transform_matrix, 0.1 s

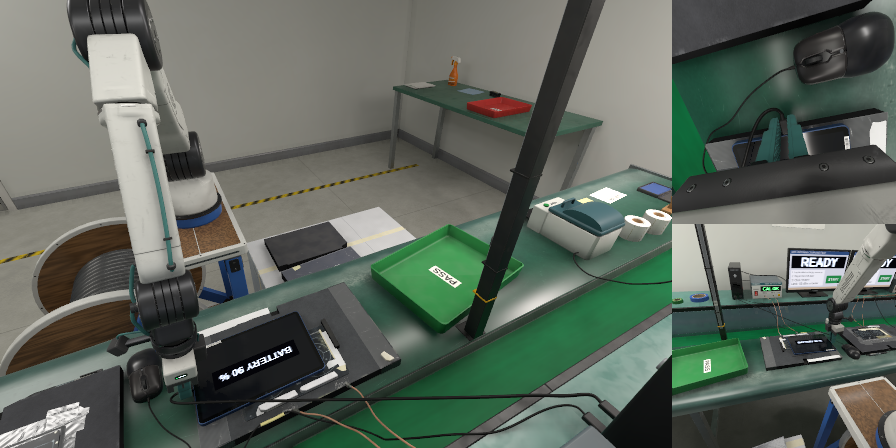R 136 -584 785, -13 -1 -99, -1 100 0, 11. Camera 232 -1031 1394, 37 74 -56, 89 -45 0
matrix: -0.992 -0.010 -0.127 0.136 -0.010 1.000 -0.006 -0.584 0.127 -0.004 -0.992 0.785; gripper: 0.011

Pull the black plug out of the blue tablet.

matrix: -0.990 -0.002 -0.138 0.131 -0.002 1.000 0.000 -0.582 0.138 0.000 -0.990 0.773; gripper: 0.000
